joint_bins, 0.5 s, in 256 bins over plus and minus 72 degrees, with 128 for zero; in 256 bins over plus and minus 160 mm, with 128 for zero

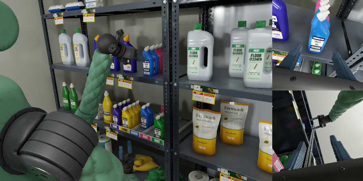R joints 29 16 -58 70 33 103 31, 713 -46 -1, 0 0 100, -97 26 0, 55. L joints 56 -9 -32 117 0 -107 24, 755 -126 473, 87 -23 -44, -26 -97 0, 68. Torso joints 694. Base. Camera -236 -583 642, 86 41 -29, 41 -91 -6

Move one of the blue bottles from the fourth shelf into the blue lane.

128 128 128 128 128 128 128 128 129 128 129 121 128 134 127 159 128 128 128 128
